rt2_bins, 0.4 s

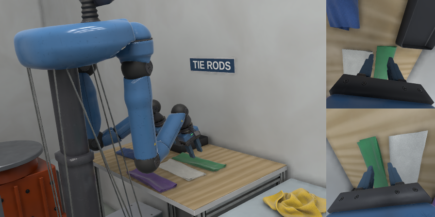R 430 -105 948, 34 0 -94, -94 0 -34, 40. L 430 91 949, 35 -1 -94, 94 -1 35, 40. Base. Camera -685 -1379 1544, 58 78 -22, 79 -61 -9

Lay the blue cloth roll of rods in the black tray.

0 128 128 128 128 128 128 146 128 128 128 128 128 128 146 129 134 128
